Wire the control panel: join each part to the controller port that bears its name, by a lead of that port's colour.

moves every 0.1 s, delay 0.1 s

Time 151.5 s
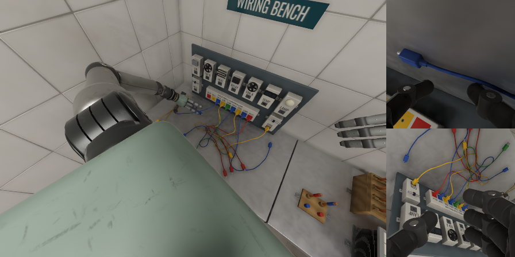C558 R597569288475589538404482479027t500477645i523521646m500521646r477521646e616506183 L496675403574566511452540578034t500527645i523398629m500475647r477398629e416570345

L474500478
L474500477i500501501
L477500480
L482500485
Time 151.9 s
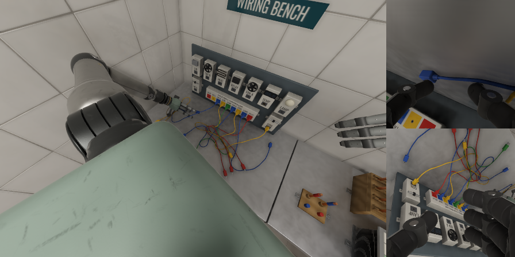C558 R597569288475589538404482479027t500477645i523521646m500521646r477521646e616506183 L487675396574566511452540578035t500528645i523397629m500475647r477398629e413564345

L496497495
L509494505500501501500
L513486508504501505500t500501500
L510480505508502510500t500499500
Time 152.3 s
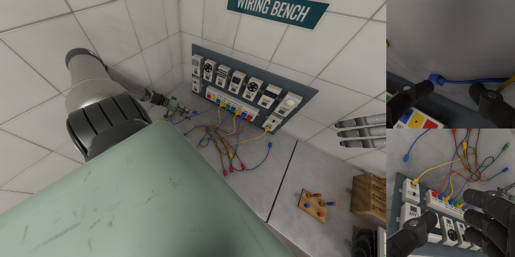C558 R597569288475589538404482479027t500477645i523521646m500521646r477521646e617506183 L486674394573567511452539578036t500529645i523398629m500475647r477398629e412560345

L507477502509502513500
L505477500509501513500
L503481500507501510500
L501488499505501507500
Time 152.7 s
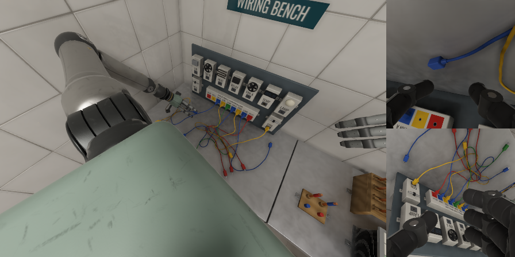C558 R597569288475589538404482479027t500477645i523521646m500521646r477521646e616506183 L488665396560577519448519584036t500528645i523398629m500475647r477398629e412548346

L501493500503500504500
hold
hold
hold
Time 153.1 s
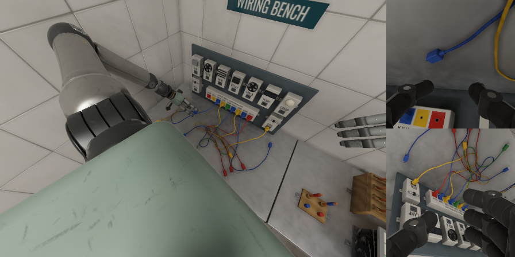C558 R597569288475589538404482479027t500477645i523521646m500521646r477521646e616506183 L489663396556580522448514584036t500528645i523398629m500475647r477398629e413546346

hold
hold
L500499498
L500499498
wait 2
L500499502502502502500t500497500m500502500
L500500505505503504500t500498499m500502499
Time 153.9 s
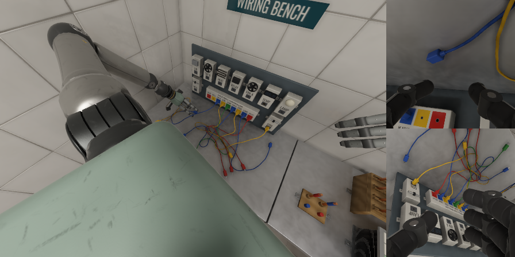C558 R597569288475589538404482479027t500477645i523521646m500521646r477521646e616506183 L489663396556580522448514584036t500528645i523398629m500475647r477398629e413546346

L500500508507503505500t500491497i500502502m500513496r500502502
L501500509507503505500t500498500i500499500m500502500r500499500
L501500510508504505500t500496499i500501500m500506499r500501500
L500501510508504505500t500488497i500502502m500516495r500503502
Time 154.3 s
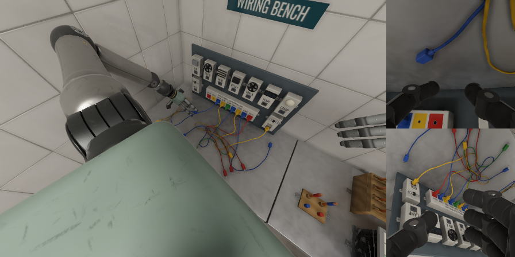C558 R597569288475589538404482479027t500477645i523521646m500521646r477521646e616506183 L489664401552581527452501588024t500523644i523398629m500481645r477397629e413549346

L500500511508503506500t500500501i500499499m500500501r500500499
L500500510508503506500i500496496m500494502r500498498
L500501509509504505500i500497497r500498498
L501501509509504504500i500497497r500498498
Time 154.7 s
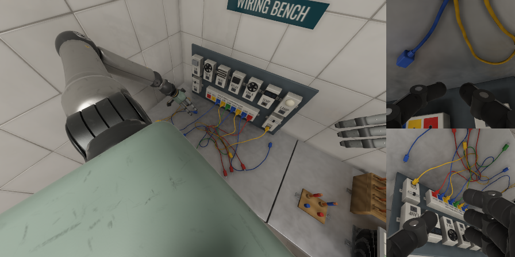C558 R597569288475589538404482479027t500477645i523521646m500521646r477521646e616506183 L489665406546582534458487590020t500521645i523399631m500483646r477403634e413552346

L501501507506505504500
L501500504504506503500t500501500m500499500
L502499500501508501500r500496496
L503499497498509500500
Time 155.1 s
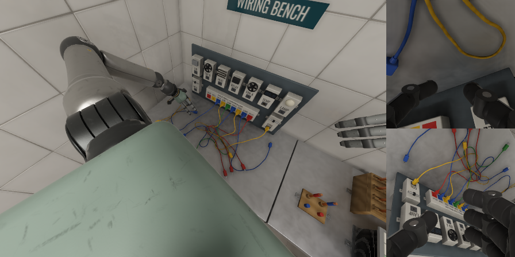C558 R597569288475589538404482479027t500477645i523521646m500521646r477521646e616506183 L489665409545581537465478591026t500523645i523400631m500478647r477405635e413555346

L503499495497510500500
L503499495497510500500
L504499495497510500500
L503499495496509500500
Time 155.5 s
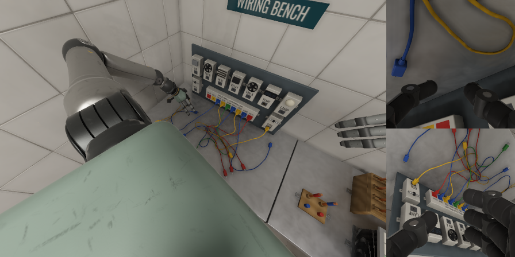C558 R597569288475589538404482479027t500477645i523521646m500521646r477521646e616506183 L491666408550582527479481596027t500523645i523400631m500478647r477405635e414556346

L503499495496509501500
L504499495497510501500
L503499494497510501500
L503499495497510501500
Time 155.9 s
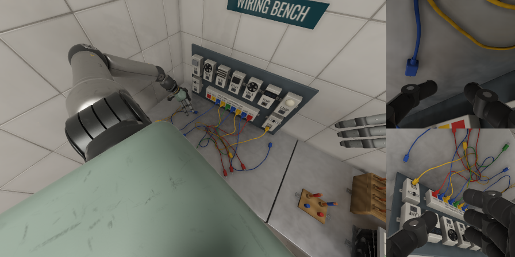C558 R597569288475589538404482479027t500477645i523521646m500521646r477521646e616506183 L493666406552584515494487599027t500523645i523400631m500478647r477405635e415560347

L503499495497510501500e508513503
L503499495497509501500e510511505
L503499495497509501500
L504499495497510501500
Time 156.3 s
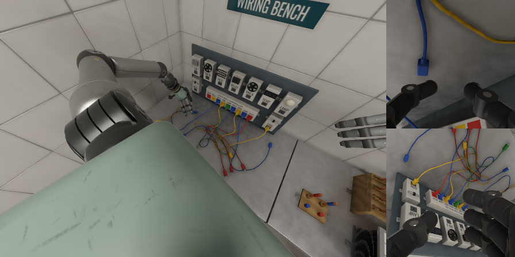C558 R597569288475589538404482479027t500477645i523521646m500521646r477521646e616506183 L494666404553585502510492599027t500523645i523400631m500478647r477405635e418566348

L503500495497510502500
L503500495497509502500
L504499495497509502500
L504499494497510502500
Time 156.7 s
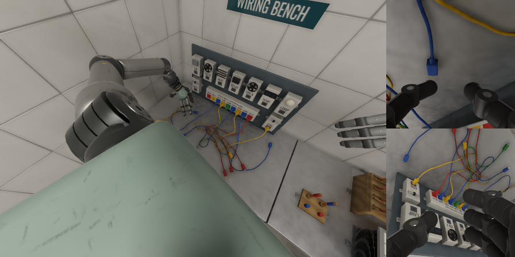C558 R597569288475589538404482479027t500477645i523521646m500521646r477521646e616506183 L496666402551586491523496597027t500523645i523400631m500478647r477405635e423570350

L504499494497510502500
L503500495498509502500
L503499495498508502500
L503499495498507502500
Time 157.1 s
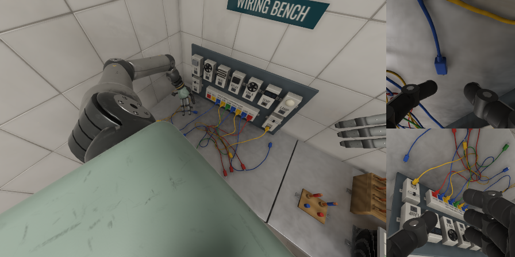C558 R597569288475589538404482479027t500477645i523521646m500521646r477521646e616506183 L497666400547586481537501593027t500523645i523400631m500478647r477405635e431574353

hold
hold
L499498498500501500500
hold
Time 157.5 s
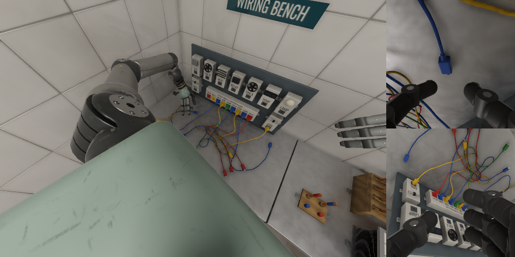C558 R597569288475589538404482479027t500477645i523521646m500521646r477521646e616506183 L498666399544587476543503590027t500523645i523400631m500478647r477405635e435575354

hold
L503505494
L505512490500501500500
L506517489
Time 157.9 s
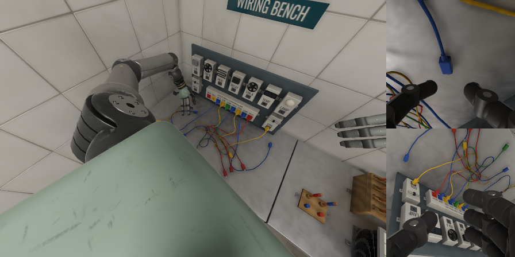C558 R597569288475589538404482479027t500477645i523521646m500521646r477521646e616506183 L499668398544587475544504590027t500523645i523400631m500478647r477405635e436576354

L505520489500501500500
L503518493
L501514496t500498500i500498498m500502500r500493494
L500508498t500495500m500505500
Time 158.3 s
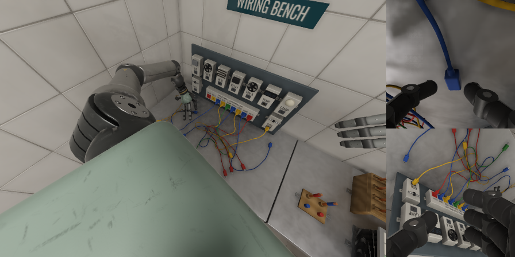C558 R597569288475589538404482479027t500477645i523521646m500521646r477521646e616506183 L500675395543586474545504589027t500523645i523400631m500478647r477405635e438579354

Lr500493494
L499502497t500495500i500497497m500505500
L498503497t500495500m500505500
Lt500495500m500505500
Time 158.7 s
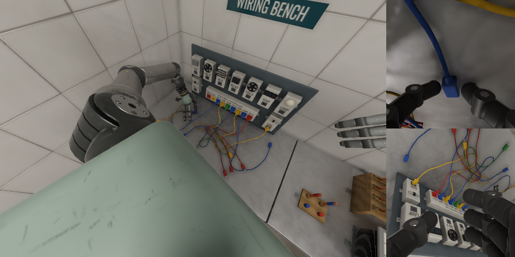C558 R597569288475589538404482479027t500477645i523521646m500521646r477521646e616506183 L501677396544586475545503589019t500520645i523401632m500483647r477400632e439580354

L498502496t500495500m500505500
L498501496t500494500m500505500
Lt500492497i500497497m500511495r500499499
L498499496t500479490i500500499m500530483r500501501
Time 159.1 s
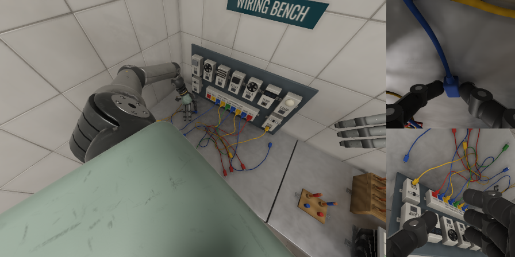C558 R597569288475589538404482479027t500477645i523521646m500521646r477521646e616506183 L501677396544586475545502589014t500518646i523401632m500486647r477399631e439580354

L499496496t500468480i500503502m500544466r500504503
L499490497t500466478i500505504m500546463r500507505
L500484498t500470483i500505504m500542470r500507506
L500482498t500477488i500506504m500535478r500507505
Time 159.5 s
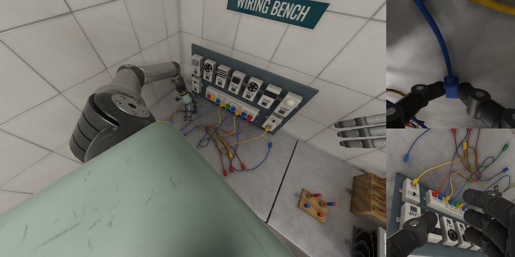C558 R597569288475589538404482479027t500477645i523521646m500521646r477521646e616506183 L500675395543586475545504589009t500515644i523407637m500488646r477403634e438579354

L500482498t500483492i500505503m500528485r500507504
L499488499t500485494i500503502m500525488r500507504
Li500503501r500507504
Li500503501r500507504
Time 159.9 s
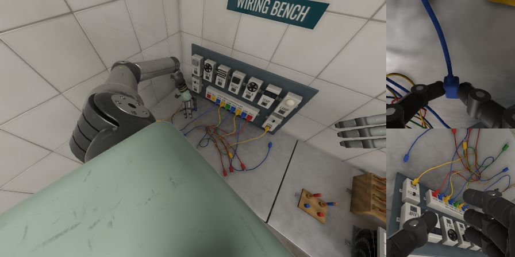C558 R597569288475589538404482479027t500477645i523521646m500521646r477521646e616506183 L500669395543587475545504589010t500516644i523412641m500488646r477413640e435576354

Li500502501r500507504
L501498497t500483493i500504502r500506503
L506492494498497501500i500505502
L513485491496493501500i500504502
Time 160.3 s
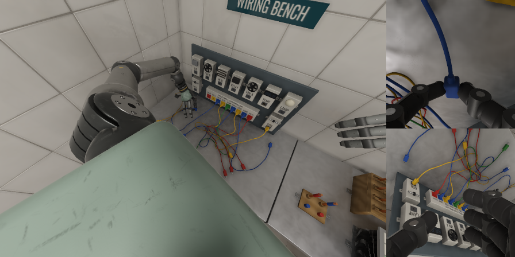C558 R597569288475589538404482479027t500477645i523521646m500521646r477521646e616506183 L501669395543586474545504589010t500516645i523416643m500488646r477420644e435576354

L522476487494488501500i500503501r500502501
L529469483491483502500i500503501
L537463479489478501500t500482492m500527486r500501500
L542461475487475500500t500478489m500532481
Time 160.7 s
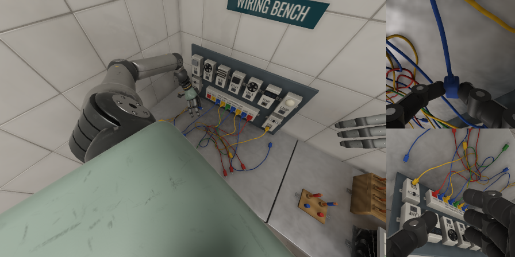C558 R597569288475589538404482479027t500477645i523521646m500521646r477521646e616506183 L512658389546585475524515596010t500516645i523421645m500488646r477422645e431574353

L544463473485474499500t500475487m500536477
L547464472484472498500t500472485m500540473
L547466472484472496500t500469482m500544468
L548466472485471494500t500470483m500543469
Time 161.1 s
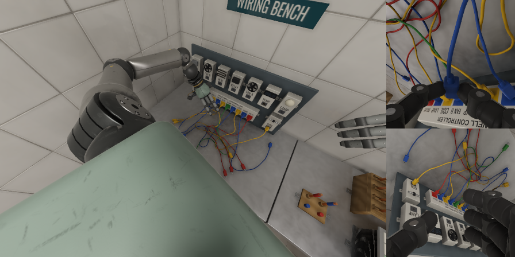C558 R597569288475589538404482479027t500477645i523521646m500521646r477521646e616506183 L532642378557579478486536592009t500515644i523423645m500488646r477422645e429574352

L547466471486471493500t500470482m500543468
L546465472486472492500t500467480m500547463
L543469477488475491500
L538476485491479492500
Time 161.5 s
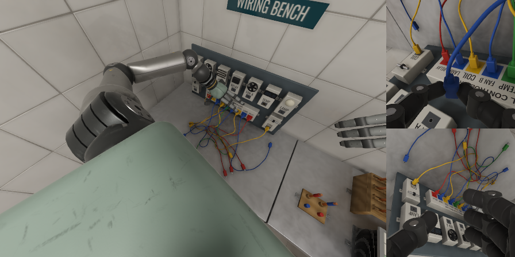C558 R597569288475589538404482479027t500477645i523521646m500521646r477521646e616506183 L550630369570571489458553574009t500515644i523423645m500488646r477422645e429577351

L530487496494486495500
L520497505497494497500t500469482m500545467r500501500
L509501506t500474486i500503501m500539474r500503501
L502500502t500480490i500506502m500532481r500506502
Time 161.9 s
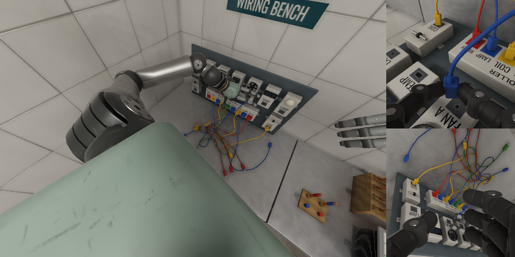C558 R597569288475589538404482479027t500477645i523521646m500521646r477521646e616506184 L564624367577564498448563558008t500515644i523423645m500488646r477423645e435584351

L499499498501500500500t500485494i500504502m500525488r500504502
Li500500501r500500501
Li500497499r500497499
hold
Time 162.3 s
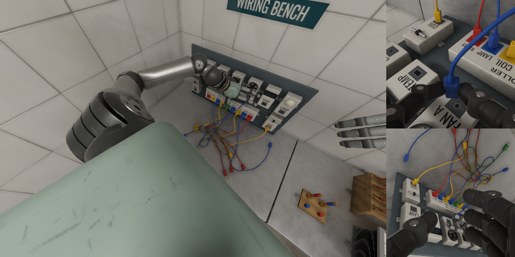C558 R597569288475589538404482479027t500477645i523521646m500521646r477521646e616506183 L564624367577564499449563558010t500516645i523426647m500488646r477426647e436585351

hold
L499500500
L499499501
L499499500500499500500
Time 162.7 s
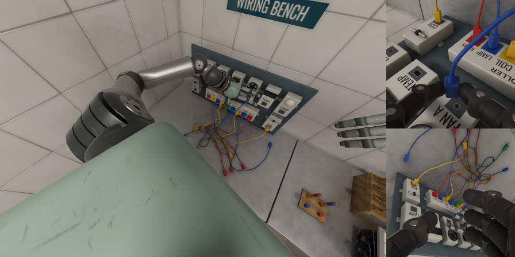C558 R597569288475589538404482479027t500477645i523521646m500521646r477521646e616506183 L564624368577564499449563558010t500516645i523424646m500488646r477424646e436585351

hold
hold
hold
L501499499
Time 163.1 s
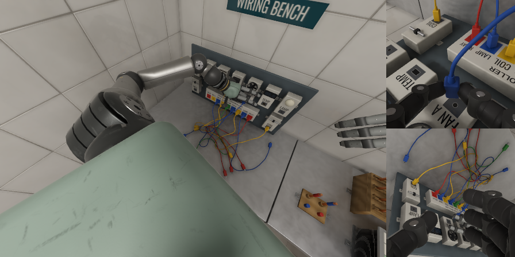C558 R597569288475589538404482479027t500477645i523521646m500521646r477521646e616506183 L564624368577564499448563558010t500516645i523424646m500488646r477424645e436585351

L501499501
L502499502
L502499502
L502499502500499499500
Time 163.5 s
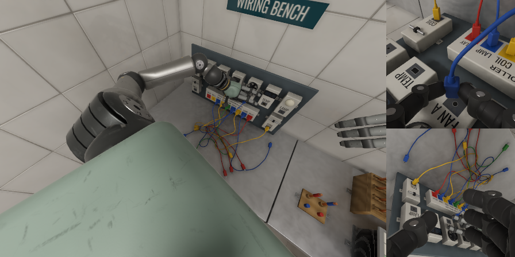C558 R597569288475589538404482479027t500477645i523521646m500521646r477521646e616506183 L565624369577564499448563558010t500516645i523424646m500488646r477424645e437585351

L501499503
L501499503
L502499502
L503499502
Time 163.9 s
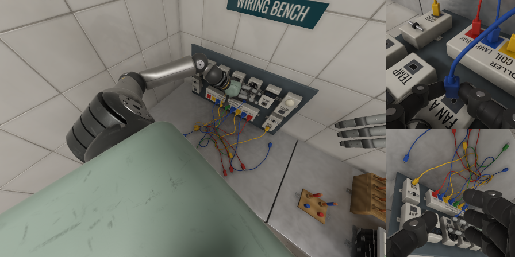C558 R597569288475589538404482479027t500477645i523521646m500521646r477521646e616506183 L566624371577563500448564557010t500516645i523424646m500488646r477424645e438586351

L503499503
L503499503500499500500
L503499503
L502499502
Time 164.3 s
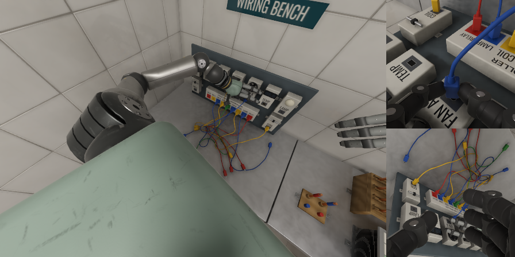C558 R597569288475589538404482479027t500477645i523521646m500521646r477521646e616506183 L568624373578563500448564557010t500516645i523424646m500488646r477424645e440587352

L502499502
L503499503
L504499504t500481492i500499500m500527486r500499500
L505499504t500478489m500532481
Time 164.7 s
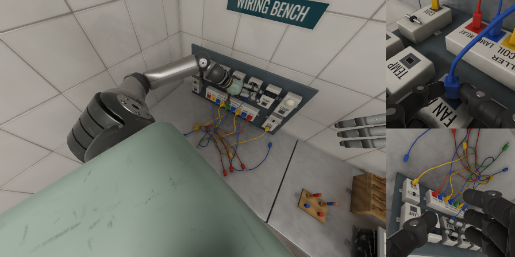C558 R597569288475589538404482479027t500477645i523521646m500521646r477521646e616506184 L569624374577563500448564557010t500516645i523424645m500488646r477424645e442587352

L506500505t500475487m500536477
L506500506t500472484m500540472
L507499507t500470482m500544467
L508500507t500467480m500547463
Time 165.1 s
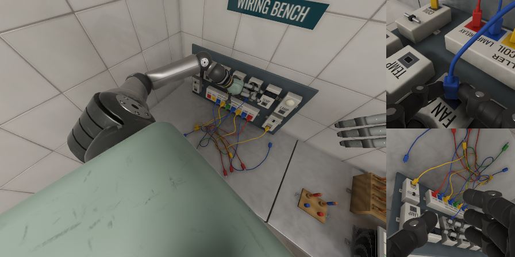C558 R597569289475589538404483479027t500477645i523521646m500521646r477521646e617507184 L570625375577563499449564558009t500515644i523423645m500488646r477422645e444588353

L509500508
L510500509500498500500
L511499510
L502500500500499500500
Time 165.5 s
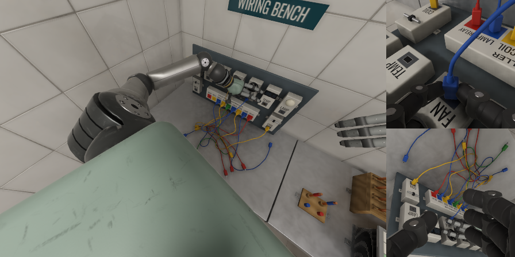C558 R598569289475589538404483479027t500477645i523521646m500521646r477521646e618507185 L571625377578563498450563559008t500514643i523423645m500488646r477422645e446588354

L502500499499497501500
hold
hold
hold
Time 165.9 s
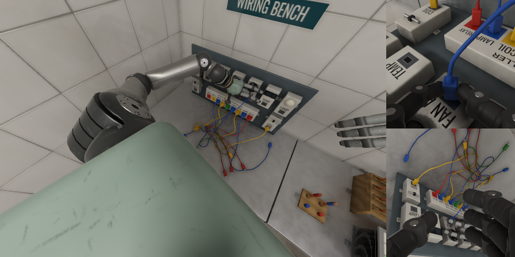C558 R597569289475589538404482479027t500477645i523521646m500521646r477521646e617507184 L570625375578563499449563559008t500514643i523423645m500488646r477421645e444588353

L503500501499499500500
L504499500499498500500
hold
L503499500499498500500
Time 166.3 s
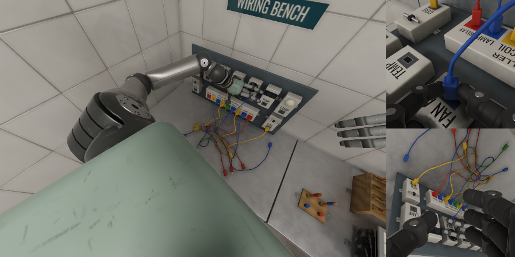C558 R597569289475589538404482479027t500477645i523521646m500521646r477521646e617506184 L570625375578563500449563559008t500514643i523423645m500488646r477422645e444588352

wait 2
L502499499t500483492m500528485r500501500
Lt500499500m500501500r500499500
L501498499t500501500m500500501r500499500
Lm500499500r500500501
L500498499t500500499r500501500
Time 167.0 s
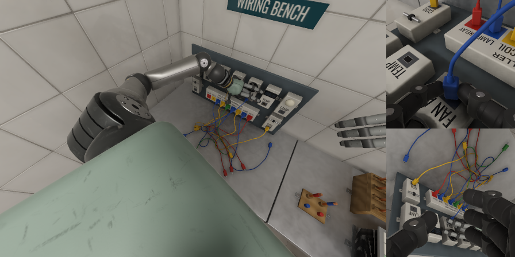C558 R597569288475589538404482479027t500477645i523521646m500521646r477521646e616506184 L570625375578563500449563558012t500516644i523423645m500486647r477420645e443587352

L498497498t500499499m500502499r500501500
L494494498t500502499m500499499r500502500
L488490496t500506500i500492496m500493499r500495497
L478487489t500508501i500486492m500491500r500486492
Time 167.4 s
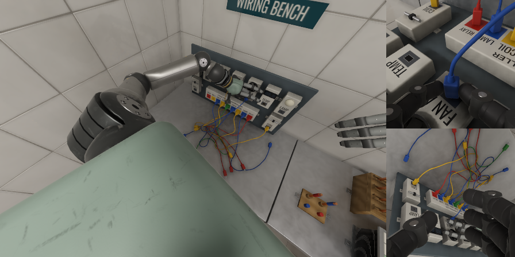C558 R597569288475589538404482479027t500477645i523521646m500521646r477521646e616506183 L568624375578563500448563557014t500517644i523423645m500486647r477421645e441587352

L469487480498498502500t500506501i500483490m500493500
L466492471493491507500t500503501i500487491m500497500r500487491
L466497467488485512500t500500501i500488492r500489492
L467503469484480514500i500491493r500491493
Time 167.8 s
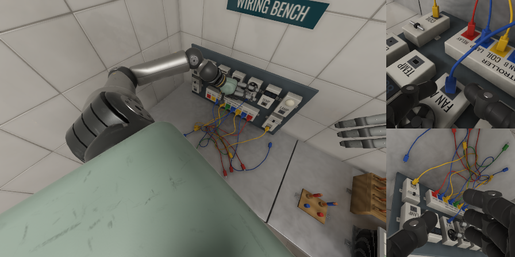C558 R597569288475589538404482479027t500477645i523521646m500521646r477521646e616506183 L555620365573569503439563547028t500524644i523406636m500478646r477407636e429577351

L469507475482478513500i500493495
L467511483482476513500r500496497
L464513493484475513500i500497497r500497498
L464515500485475513500i500499499
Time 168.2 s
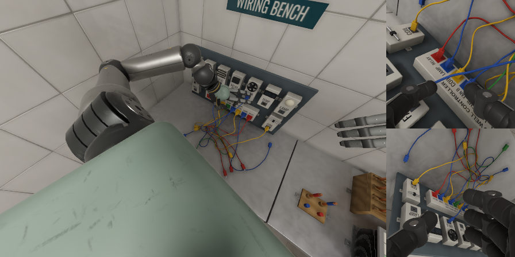C558 R597569288475589538404482479027t500477645i523521646m500521646r477521646e616506184 L542623357558581506419557512027t500523645i523399631m500478646r477399631e426573351

L463517505486475513500i500499499e497488502
L463518508487474512500e496484502
L463518509487473511500e494486500
L464519508489472511500e497493500
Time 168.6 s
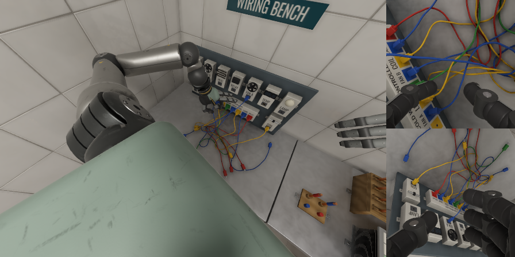C558 R597569288475589538404482479027t500477645i523521646m500521646r477521646e616506183 L523632360538592506415537464027t500523645i523398629m500478646r477397629e423566351

L465521507491471512500e503496502
L472525505494471512500e508504504
L479530503496471512500e516508507
L485536501497471512500e524514509
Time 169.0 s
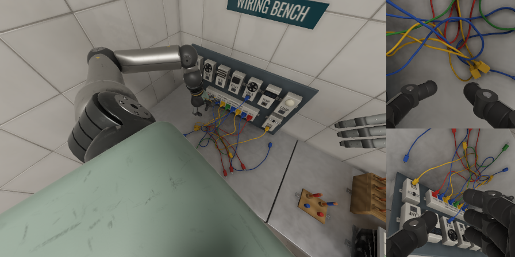C558 R597569288475589538404482479027t500477645i523521646m500521646r477521646e616507184 L510643363518598507435517426027t500523645i523397629m500478646r477397629e426566353

L489537500498472512500e528514510
L492536498499474511500e529513509
L495530498499478509500e527509508
L496523498499484507500e522506506
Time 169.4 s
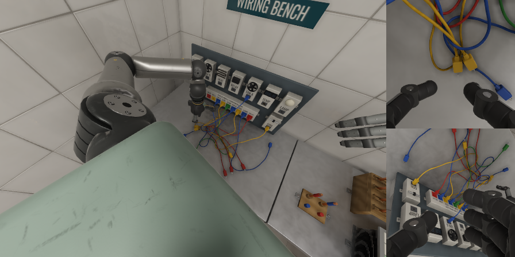C558 R597569288475589538404482479027t500477645i523521646m500521646r477521646e616506183 L505657363500600507464507407027t500523645i523397629m500478646r477397629e434570356

L497515498499490504500e516503504
L498507498499495502500
hold
hold
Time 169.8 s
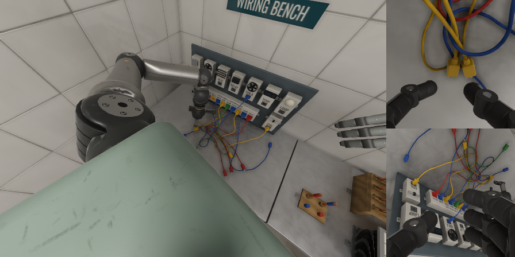C558 R597569288475589538404482479027t500477645i523521646m500521646r477521646e616506183 L503664363492600505480503402027t500523645i523397629m500478646r477397629e441571357

hold
hold
L496506502500501500500t500504500m500496501
L491513505501503500500t500506500m500495501e497497500
L487519508501505500500e495497499
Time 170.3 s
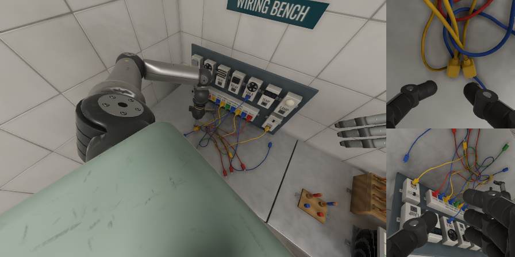C558 R597569288475589538404482479027t500477645i523521646m500521646r477521646e616506183 L503665364492600505480503402027t500523645i523397629m500478646r477397629e440571357

L487521509501506499500m500497500
L491520505500504499500
L497515500500502500500
L503507495
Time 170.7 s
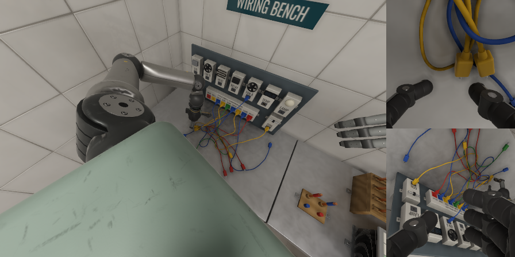C558 R597569288475589538404482479027t500477645i523521646m500521646r477521646e616507183 L498675367493600505473503404037t500529645i523397629m500473647r477397629e439572356

L505501491
L506498490
L507497491
L507497494
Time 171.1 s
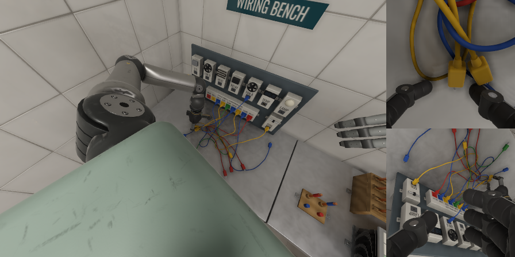C558 R597569288475589538404482479027t500477645i523521646m500521646r477521646e616507183 L500677365492600506472503404038t500529645i523397629m500473647r477397629e439573357

L508497496
L509497497
L509497497t500498500m500502500
Lt500495500m500505500
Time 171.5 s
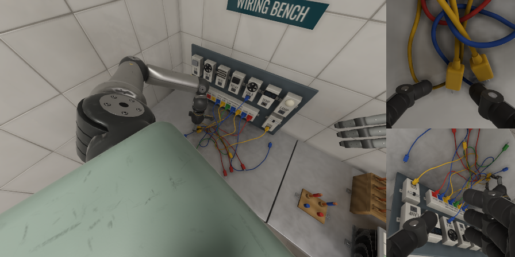C558 R597569288475589538404482479027t500477645i523521646m500521646r477521646e616507183 L504676363493600506472504404038t500529645i523397629m500473647r477397629e442574357

L501499499
Lt500495500m500505500
Lt500495500m500505500
Lt500495500m500505500
